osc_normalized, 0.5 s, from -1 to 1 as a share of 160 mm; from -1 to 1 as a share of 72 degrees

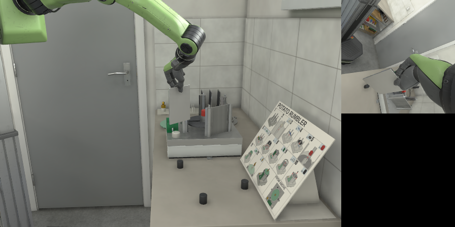R 366 -558 1120, 39 8 -92, 2 100 9, 0, tips 15 41 123, 23 54 125, 6 54 125, -10 43 56. Base. Camera -378 -1316 1360, 65 70 -30, 73 -68 -2

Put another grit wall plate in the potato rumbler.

[0.705, 0.301, 0.186, -0.024, 0.047, -0.377, 1.00, 0.000, 0.000, 0.000, 0.000, 0.000, 0.000, 0.000, 0.000, 0.000, 0.000, 0.000, 0.000, 0.000, 0.000, 0.000]
